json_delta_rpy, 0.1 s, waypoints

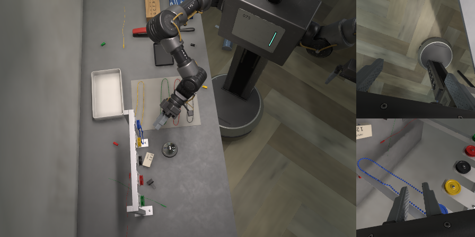R 697 -169 289, 91 -17 -38, 41 58 70, 24. L 300 386 549, 0 0 -100, 0 -100 0, 110. Base. Camera 987 115 1412, -30 -18 -93, -52 85 0

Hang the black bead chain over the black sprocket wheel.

{"right": {"position": {"x": -11.7, "y": -1.4, "z": -18.9}, "rotation": {"roll": -2.2, "pitch": 4.6, "yaw": 5.4}}, "left": {"position": {"x": -0.7, "y": 1.0, "z": -0.2}}, "base": {"forward": -0.2, "left": 0.0, "turn_left": 0.0}}
